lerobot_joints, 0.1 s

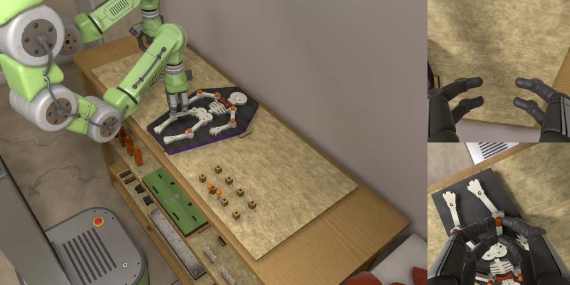R joints -16 -4 32 86 114 153 61, 461 -95 72, 0 -3 -100, 33 94 -2, 9, tips 19 -13 146, 18 12 146, -18 4 146, -18 -7 146. L joints -3 4 43 64 122 145 43, 540 177 102, 1 0 -100, -14 99 0, 50, tips 18 33 132, 18 -33 132, -18 -33 132, -18 33 132. Torso joints 793. Base. Camera -20 -911 893, 42 55 -72, 80 -60 2
{"right_j1.pos": -16.1, "right_j2.pos": -3.6, "right_j3.pos": 31.9, "right_j4.pos": 86.2, "right_j5.pos": 114.0, "right_j6.pos": 152.8, "right_j7.pos": 60.7, "right_grip.pos": 7, "right_thumb_x.pos": 18.8, "right_thumb_y.pos": -13.0, "right_thumb_z.pos": 146.0, "right_index_x.pos": 18.4, "right_index_y.pos": 12.2, "right_index_z.pos": 145.9, "right_middle_x.pos": -18.4, "right_middle_y.pos": 4.0, "right_middle_z.pos": 146.1, "right_ring_x.pos": -18.4, "right_ring_y.pos": -6.5, "right_ring_z.pos": 146.0, "left_j1.pos": -2.5, "left_j2.pos": 4.1, "left_j3.pos": 43.4, "left_j4.pos": 64.3, "left_j5.pos": 122.3, "left_j6.pos": 145.0, "left_j7.pos": 42.7, "left_grip.pos": 39, "left_thumb_x.pos": 18.4, "left_thumb_y.pos": 32.8, "left_thumb_z.pos": 132.1, "left_index_x.pos": 18.4, "left_index_y.pos": -32.7, "left_index_z.pos": 131.6, "left_middle_x.pos": -18.4, "left_middle_y.pos": -32.6, "left_middle_z.pos": 131.7, "left_ring_x.pos": -18.4, "left_ring_y.pos": 32.8, "left_ring_z.pos": 131.6, "t1.pos": 792.8, "forward.pos": 0.0, "left.pos": 0.0, "turn_left.pos": 0.0}

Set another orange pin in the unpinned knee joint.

{"right_j1.pos": -16.1, "right_j2.pos": -3.3, "right_j3.pos": 30.8, "right_j4.pos": 86.7, "right_j5.pos": 115.0, "right_j6.pos": 151.7, "right_j7.pos": 61.6, "right_grip.pos": 0, "right_thumb_x.pos": 18.8, "right_thumb_y.pos": -1.7, "right_thumb_z.pos": 141.3, "right_index_x.pos": 18.4, "right_index_y.pos": -4.1, "right_index_z.pos": 138.7, "right_middle_x.pos": -18.4, "right_middle_y.pos": -13.0, "right_middle_z.pos": 136.9, "right_ring_x.pos": -18.4, "right_ring_y.pos": 9.9, "right_ring_z.pos": 137.4, "left_j1.pos": -2.5, "left_j2.pos": 4.1, "left_j3.pos": 43.4, "left_j4.pos": 64.3, "left_j5.pos": 122.3, "left_j6.pos": 145.0, "left_j7.pos": 42.7, "left_grip.pos": 40, "left_thumb_x.pos": 18.4, "left_thumb_y.pos": 32.4, "left_thumb_z.pos": 132.2, "left_index_x.pos": 18.4, "left_index_y.pos": -33.0, "left_index_z.pos": 131.7, "left_middle_x.pos": -18.4, "left_middle_y.pos": -32.9, "left_middle_z.pos": 131.5, "left_ring_x.pos": -18.4, "left_ring_y.pos": 33.0, "left_ring_z.pos": 131.7, "t1.pos": 792.7, "forward.pos": -0.1, "left.pos": 0.1, "turn_left.pos": 0.0}
